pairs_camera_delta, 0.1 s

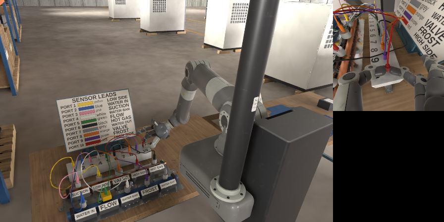R -136 195 1413, -80 60 8, -24 -44 87, 6, tips 0 -18 158, 30 94 176, 0 12 161, -30 94 176. Base. Camera 898, 3 -89 -45

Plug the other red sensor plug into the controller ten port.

position x=+0 y=+5 z=+3 rotation rx=+0.1 ry=+0.1 rz=+0.0 grip=-6 thumb thumb_x=+0 thumb_y=+8 thumb_z=-5 index index_x=+0 index_y=+0 index_z=+0 middle middle_x=+0 middle_y=-13 middle_z=-8 ring ring_x=+0 ring_y=+0 ring_z=+0
